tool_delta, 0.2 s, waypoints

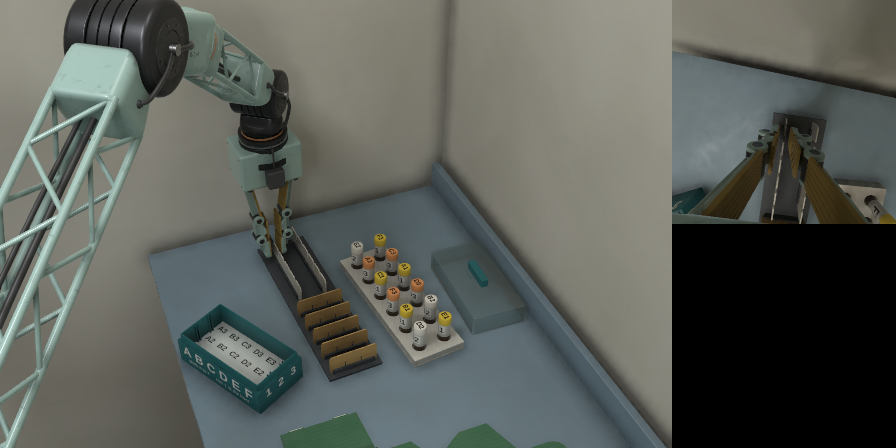R -158 1122 1330, 0 100 -1, 92 1 40, 18. Base. Camera 1165, -2 63 78, 100 3 0

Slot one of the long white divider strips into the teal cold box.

R500500502500501500500 B500500500
